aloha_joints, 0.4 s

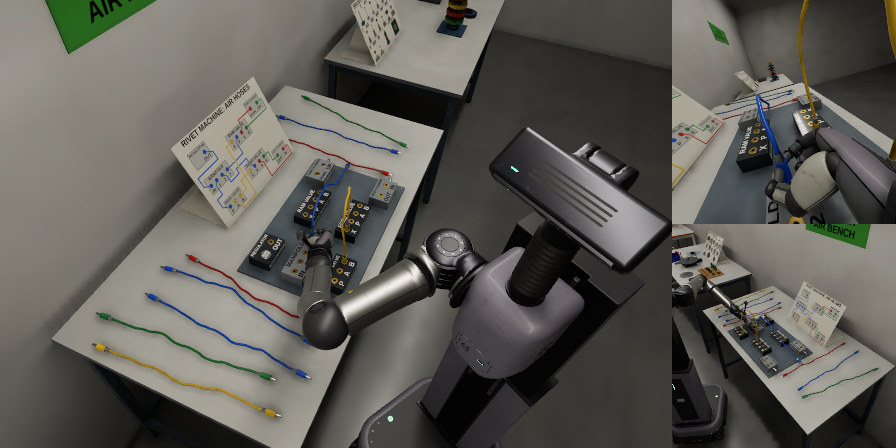R joints 86 2 -51 117 97 6 93, 138 -565 81, 9 -88 -47, -99 -6 -9, 2, tips 15 28 90, 15 48 92, 6 38 52, -8 37 46. Torso joints 831. Base. Camera 606 153 1118, -40 -51 -76, -81 58 4
[1.493, 0.028, -0.890, 2.049, 1.686, 0.110, 1.628, 0.03, 0.015, 0.028, 0.090, 0.015, 0.048, 0.092, 0.006, 0.038, 0.052, -0.008, 0.037, 0.046, 0.831, 0.000, 0.000, 0.000]

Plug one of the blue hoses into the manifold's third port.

[1.493, 0.028, -0.891, 2.049, 1.686, 0.110, 1.629, 0.00, 0.016, 0.039, 0.084, 0.018, 0.036, 0.084, 0.006, 0.038, 0.052, -0.008, 0.037, 0.046, 0.831, 0.000, 0.000, 0.000]
